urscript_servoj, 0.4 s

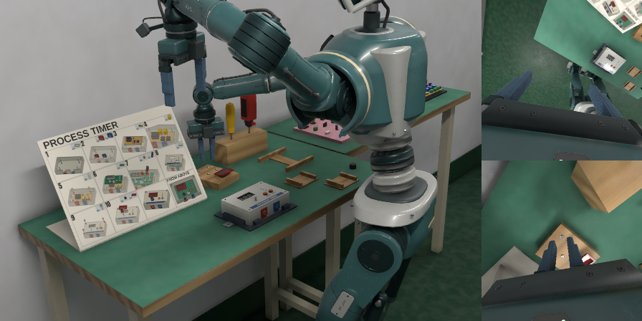R joints 67 14 -73 47 66 -83 77, 597 -143 62, 0 0 -100, -72 -70 0, 22. L joints 1 121 24 113 129 -98 33, 321 345 438, 0 0 -100, 0 -100 0, 110. Torso joints 450. Base. Camera -424 1418 818, 46 -80 -38, -87 -48 -4
servoj([1.1756, 0.2367, -1.2658, 0.8203, 1.1545, -1.4542, 1.3506]) # right
rq_move(205) # right
servoj([0.0225, 2.1090, 0.4263, 1.9774, 2.2469, -1.7132, 0.5708]) # left
rq_move(0) # left
set_torso([0.450])
set_base([0.000, 0.000, 0.0000])

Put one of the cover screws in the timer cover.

servoj([1.1435, 0.2065, -1.2673, 0.7439, 1.1378, -1.3999, 1.3116]) # right
set_base([0.000, 0.000, -0.0002])
